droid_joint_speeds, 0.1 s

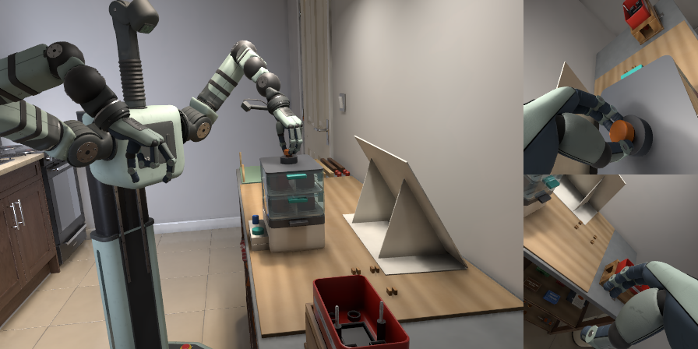R joints 156 62 48 108 61 -23 -69, 474 -293 296, 1 0 -100, 87 49 0, 49, tips 13 8 104, 20 70 105, 6 70 105, -9 33 55. L joints 155 33 39 116 39 -12 -29, 497 157 271, 0 1 -100, -95 32 0, 20, tips 13 -22 104, 20 -56 105, 6 -55 105, -8 -36 47. Torso joints 756. Base. Camera 1087 -754 462, -59 78 -23, 80 59 -6

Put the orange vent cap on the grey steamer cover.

[0.01, 0.01, 0.00, 0.01, 0.00, 0.00, 0.00, 0.39, 0.000, 0.000, 0.000, 0.000, 0.000, 0.000, 0.000, 0.000, 0.000, 0.000, 0.000, 0.000, -0.04, 0.01, -0.02, 0.03, -0.02, 0.06, 0.00, 0.93, 0.000, 0.000, 0.000, 0.000, 0.000, 0.000, 0.000, 0.000, 0.000, 0.000, 0.000, 0.000, 0.000, 0.000, 0.000, 0.00]
